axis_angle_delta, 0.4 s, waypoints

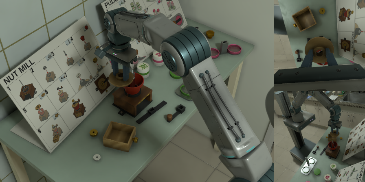R 664 -62 216, -1 0 -100, 98 18 -1, 35. Camera -113 550 1095, 54 -47 -70, -67 -74 -1

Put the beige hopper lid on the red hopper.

position: 2.2 -6.8 1.1; rotation: -0.67 -0.62 -0.40 0.2; gripper: 2.5
